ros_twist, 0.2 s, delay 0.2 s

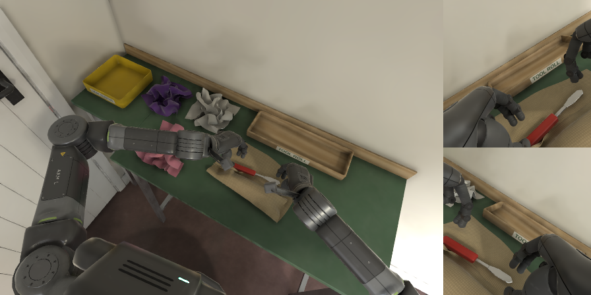R 546 -83 58, 8 27 -96, 97 19 13, 27, tips 15 26 125, 24 68 126, 6 68 125, -10 40 66, -21 39 60. L 549 70 60, 8 -27 -96, -97 20 -14, 26, tips 15 -26 124, 24 -68 125, 6 -67 125, -10 -40 66, -21 -39 60. Base. Camera 164 -59 775, 47 23 -85, 49 -87 4

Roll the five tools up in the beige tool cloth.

right_twist: {linear: {x: -0.044, y: -0.093, z: 0.050}, angular: {x: -0.21, y: 0.25, z: 0.08}}
right_gripper: {position: 0.027}
right_thumb: {thumb_x: 0.000, thumb_y: 0.000, thumb_z: 0.000}
right_index: {index_x: 0.000, index_y: 0.000, index_z: 0.000}
right_middle: {middle_x: 0.000, middle_y: 0.000, middle_z: 0.000}
right_ring: {ring_x: 0.000, ring_y: 0.000, ring_z: 0.000}
right_little: {little_x: 0.000, little_y: 0.000, little_z: 0.000}
left_twist: {linear: {x: -0.029, y: 0.098, z: 0.051}, angular: {x: 0.20, y: 0.28, z: -0.10}}
left_gripper: {position: 0.026}
left_thumb: {thumb_x: 0.000, thumb_y: 0.000, thumb_z: 0.000}
left_index: {index_x: 0.000, index_y: 0.000, index_z: 0.000}
left_middle: {middle_x: 0.000, middle_y: 0.000, middle_z: 0.000}
left_ring: {ring_x: 0.000, ring_y: 0.000, ring_z: 0.000}
left_little: {little_x: 0.000, little_y: 0.000, little_z: 0.000}
cmd_vel: {linear: {x: 0.000, y: 0.000}, angular: {z: 0.00}}
